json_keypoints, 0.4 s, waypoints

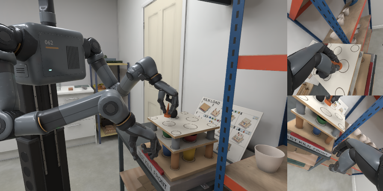R 559 -71 174, 0 0 -100, 77 64 0, 38, tips 17 20 124, 26 74 124, 6 74 125, -13 41 67. L 579 140 278, 0 0 -100, -98 -17 0, 5, tips 17 -34 123, 24 -56 125, 6 -55 125, -13 -42 56. Base. Camera 783 -541 498, -42 88 -21, 90 43 0
{"right": {"points": [559.2, -71.1, 294.1, 537.0, -89.9, 174.1, 581.4, -53.1, 174.0], "thumb": [16.7, 19.7, 123.7], "index": [26.0, 73.5, 124.3], "middle": [5.6, 74.1, 124.7], "ring": [-13.1, 40.5, 66.5]}, "left": {"points": [578.8, 141.0, 398.0, 566.4, 138.3, 278.0, 591.1, 142.6, 277.9], "thumb": [16.7, -34.1, 123.2], "index": [24.3, -55.9, 124.8], "middle": [5.6, -55.5, 124.9], "ring": [-13.5, -42.0, 56.3]}, "base": [0.0, 0.0, 0.000]}

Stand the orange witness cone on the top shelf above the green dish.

{"right": {"points": [558.7, -70.6, 294.4, 536.5, -89.4, 174.5, 581.0, -52.6, 174.4], "thumb": [16.7, 19.6, 123.7], "index": [26.0, 73.1, 124.4], "middle": [5.6, 73.8, 124.7], "ring": [-13.3, 40.5, 66.6]}, "left": {"points": [585.9, 137.9, 379.6, 576.8, 135.1, 259.6, 596.4, 138.6, 259.7], "thumb": [17.7, -44.7, 120.0], "index": [24.3, -49.9, 122.9], "middle": [5.6, -50.1, 122.5], "ring": [-13.3, -41.7, 57.0]}, "base": [0.1, 0.0, 0.000]}
